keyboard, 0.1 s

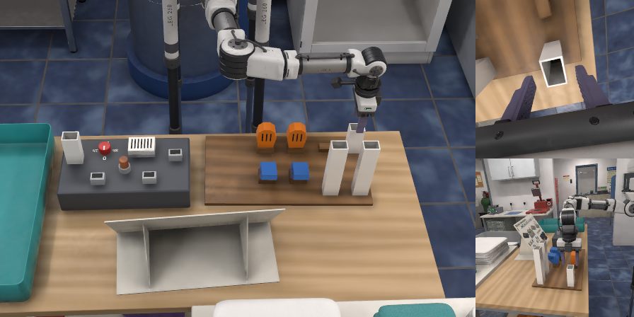R 390 1404 1358, 0 100 0, -2 0 100, 54. Base. Camera 1541, 2 76 65, 100 -3 0

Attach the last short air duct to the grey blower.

> f10
